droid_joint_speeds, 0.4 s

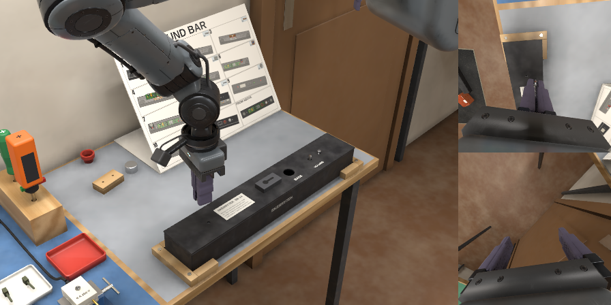R joints 31 1 15 79 -19 -111 25, 580 -330 237, 0 0 -100, 36 93 0, 94. L joints 57 87 -114 128 -40 -33 29, 177 383 115, 0 0 -100, 100 4 0, 8. Torso joints 743. Base. Camera -614 724 835, 73 -37 -58, -45 -89 0

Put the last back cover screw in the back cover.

[0.00, 0.00, 0.00, 0.00, 0.00, 0.00, 0.00, 0.00, -0.17, -0.12, -0.10, -0.08, 0.31, -0.11, -0.11, 1.00, 0.000, 0.000, 0.000, 0.000]
